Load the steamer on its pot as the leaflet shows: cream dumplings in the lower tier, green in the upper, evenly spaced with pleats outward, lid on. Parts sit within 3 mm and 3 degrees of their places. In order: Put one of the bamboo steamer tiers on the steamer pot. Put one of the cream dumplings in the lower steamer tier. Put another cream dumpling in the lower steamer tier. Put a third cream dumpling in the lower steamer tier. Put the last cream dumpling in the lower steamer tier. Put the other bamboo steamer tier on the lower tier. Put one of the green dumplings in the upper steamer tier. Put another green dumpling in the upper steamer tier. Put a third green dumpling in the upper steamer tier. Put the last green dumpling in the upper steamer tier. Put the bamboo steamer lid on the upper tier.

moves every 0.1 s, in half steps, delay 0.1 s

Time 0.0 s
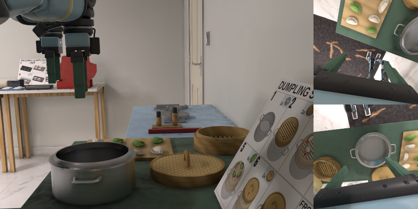C509 R457527439500600499485501599110e433485367 L421525513501600500516500401110e356465555

hold
B501502498
B503506493
B505512487
B508518480
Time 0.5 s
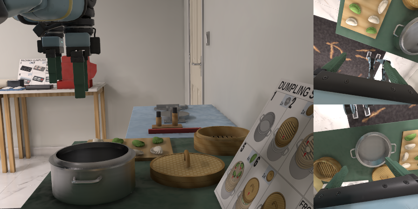C509 R457527439500600500486500599110e433485367 L422525513501600500514500401110e358465556

B510523474
B512527469
B514531466
B515533463
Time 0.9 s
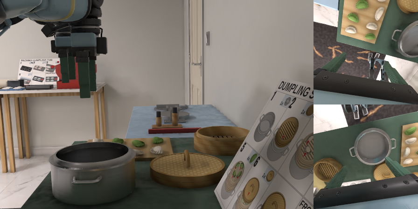C509 R461527439500600500495501600110e431485369 L433525516501600500506500400110e370465564

B516534461
B516534461
B515533463
B514531465
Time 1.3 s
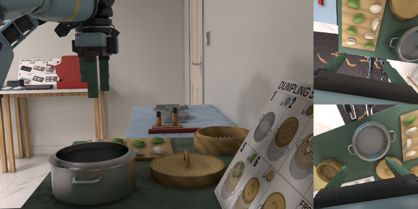C509 R467527440500600499507501600110e429485373 L448525519501600500494500400110e391465574

B513528468
B511524472
B508519478
B506514484
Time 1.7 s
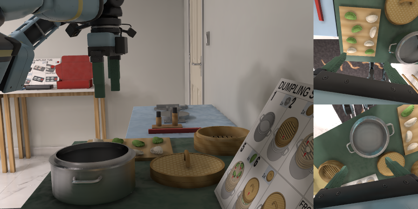C509 R472527439500600499516501599110e428485377 L460526520500600500485500401110e410465580

B504508491
hold
hold
hold
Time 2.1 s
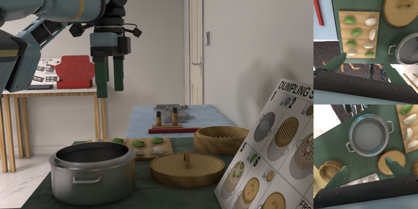C509 R473527439500600499518501598110e427485378 L463526520500600500483500402110e416465581

hold
hold
hold
hold
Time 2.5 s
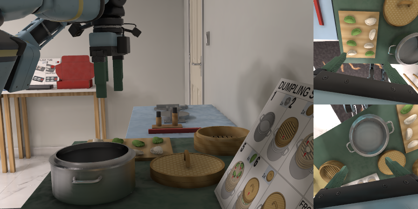C509 R473527439500600499518501598110e427485378 L463525520501600500483500402110e416465581

hold
L501500502
L503500507
L505498516499498498500
L509494524497496497500
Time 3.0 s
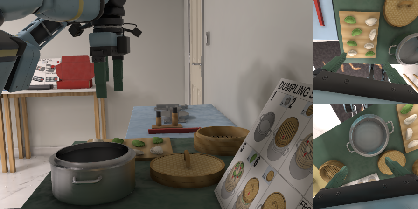C509 R473527438500600499518501598110e427485378 L463525521501600499483500402110e416465582

L512494534498496494500e480506519
L515494544498496494500e473508524
L516496551495496494500e471516528
L517498559495496494500e468524534
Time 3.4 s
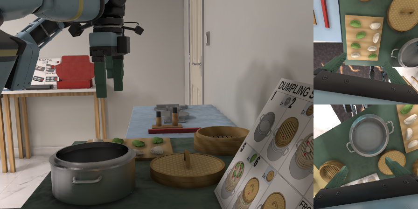C509 R473527438500600499518501598110e427484378 L466524530505600497486498401110e411467586

L516500564495496494500e468530536
L515504570494496492500e466534538
L514510574492498493500e465542539
L511518574492498493500e466550538
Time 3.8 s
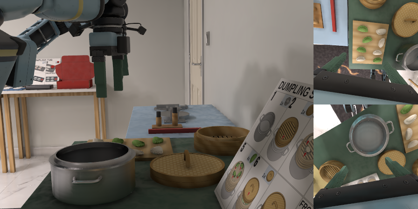C509 R473527439500600499518501598110e427484378 L469525544510599492488493401110e404474594

L511526571491500495500e471558537
L509534565491502495500e475564533
L508544558490504498500e480570529
L509552546490508498500e490576523
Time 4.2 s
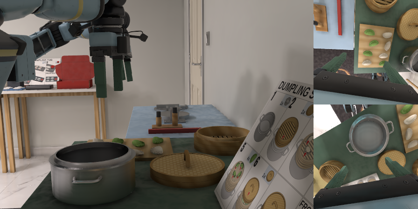C509 R473527439500600499518501598110e427485378 L471531560514598484487486402110e397487603

L511560532490512498500e497580518
L514568517490516498500
Re500498500 L517572502490520498500e514584504
L521572488490524498500e526586497
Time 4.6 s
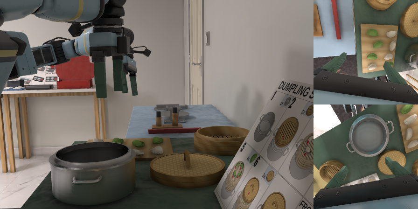C509 R472527439500600499518501598110e427485378 L474545566513596475476478405110e396505607

L523570471490528498500e532580489
L526562456495532497500e543574480
L527558447499534498500e553564473
L527548442502536499500e556554467
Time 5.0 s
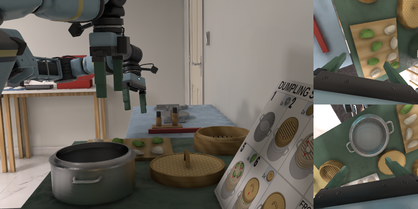C509 R473527439500600499518501598110e427484378 L480560558508594467455474415110e403523605

L526540437503538497500e558544463
L527532435506538498500e564530458
L528522433507538497500e564522456
L525514433511540494500e560516454
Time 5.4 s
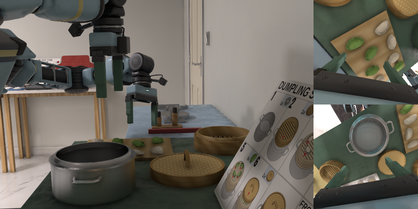C509 R473527439500600499518501598110e427484378 L486568544499595469432477430110e417533596

L524508434513538494500e559506452
L524500437513536494500e556498452
L521496444513534494500e553492454
L520492448513532494500e547488457
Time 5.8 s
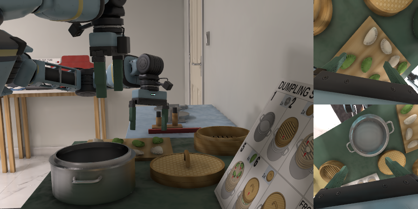C509 R473527439500600499518501598110e427484378 L491569530496598479414486451110e430534586

L519490454515530493500e543486458
L516486459515526493500e538484459
L515486465513522494500e531482465
L513488471512520496500e526478471
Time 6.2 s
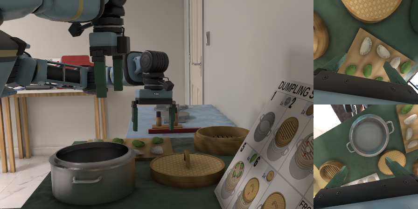C509 R473527439500600499518501598110e427484378 L495567520497600491405494470110e440531576

L511490478511516494500
L509490482509512495500
L506490488506510498500
L504496492504506499500
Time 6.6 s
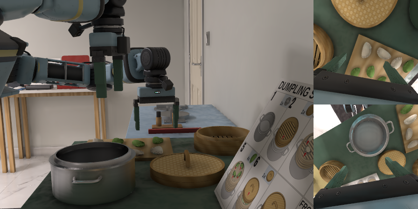C509 R473527439500600499518501598110e427484378 L497565515499600499402499481110e445528570

L502498496
hold
hold
R509512482500502500495 L500518500499500498472
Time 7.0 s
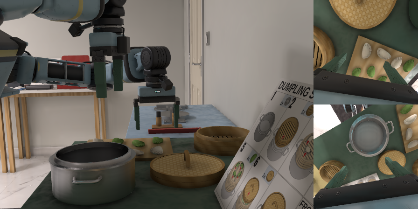C509 R473527439500600499518501598110e427484378 L498564515500600500401500483110e446527569

R521526465500506500486 L500536500499500498460
R531540449500508500500 L500540500500500500460
R535546438500510500491 L500536500500500500460
R539552430500512500500 L500526500500500500473
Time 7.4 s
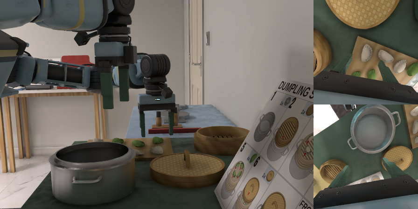C509 R477534430500600499523501597089e427488374 L498571515500600500401500483070e445530569

R540552426502512499491 L500516500
R542554425502512499500 L500506500
R543556426500512500490
R542554428500512500500
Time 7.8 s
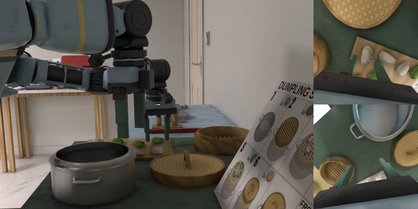C509 R486546414500600500532500595071e426495367 L498574515500600500401500483050e444532570

R542554428499512498491
R542554425499510498500
R542554428499510498492
R538550433500512500500
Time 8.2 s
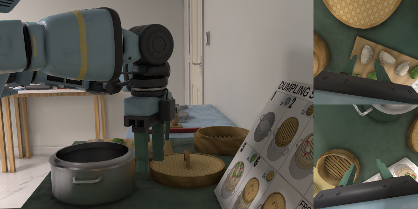C509 R496558397500600500540500592052e426503364 L498574515500600500401500483050e444532570

R536544440502510499496
R529536450500508497500
R521526462499506498500
R514518476
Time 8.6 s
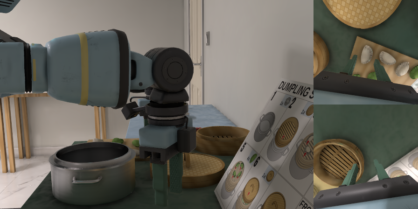C509 R502567385500600500546500589047e428509366 L498574515500600500401500483050e444532570

R508510488499502498500
R503504495
R502502496500500500497
R502500499500500500497
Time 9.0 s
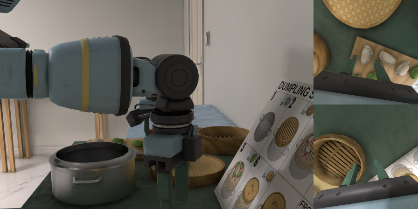C509 R504569382500600500547500588047e428510367 L498574515500600500401500483050e444532570

hold
R500500500
hold
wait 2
R491512495500500500495
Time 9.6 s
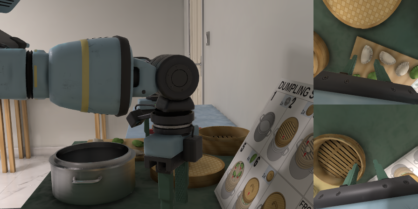C509 R504569382500600500547500588044e428511368 L498574515500600500401500483050e444532570

R482526491
R487544493
R496554498500502500494
R500544500 L501502502
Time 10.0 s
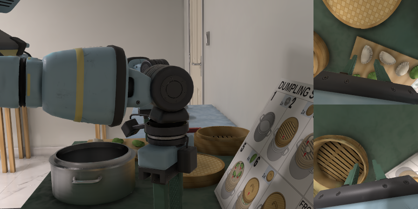C509 R502575381500600500547500588039e427513364 L498574515500600500401500483050e444532570

R500526500
R500512500
hold
hold
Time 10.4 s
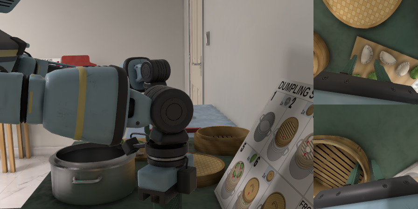C509 R502582381500600500548500588033e427517365 L498574515500600500401500483050e444532570

R501498502500498500467
hold
R500500500
hold
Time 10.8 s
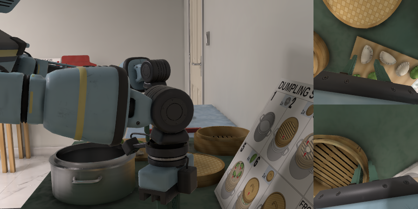C509 R502581381500600500547500588014e427517365 L498574515500600500401500483050e444532570

R500496500
R500478500
R500454500
R500428500
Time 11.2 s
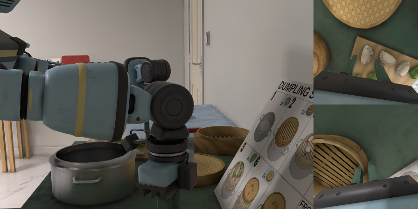C509 R502578381500600500547500588014e427516364 L498574515500600500401500483050e444532570

R498410501498504501500e498450501
R494420512500516503500e498454504
R489440524500528503500e498464504 Le501494502
R486460537498534501500
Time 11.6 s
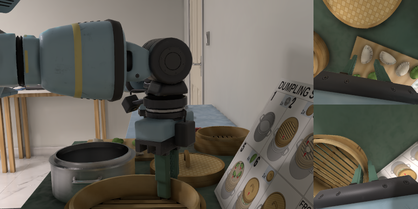C509 R501562383500600500555500584014e426507364 L498574515500600500401500483050e444532570

R484468544500538500500
R482476551501538502500
R480478552501538502500
R480482552498538501500
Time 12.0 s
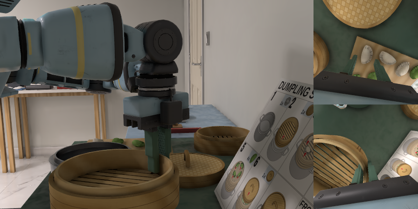C509 R497555393500600500577500564014e426502364 L498574515500600500401500483050e445531570

R480488552498538501500
R480492555500536503500
R480494555501536502500
R480496555500538500500
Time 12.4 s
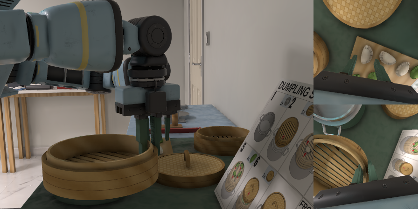C509 R494553403500600500590500543014e427499366 L498574515500600500401500483050e444531570

R480498555498538501500
R480498555500538503500
R480500555501538502500
R480500555500538500500
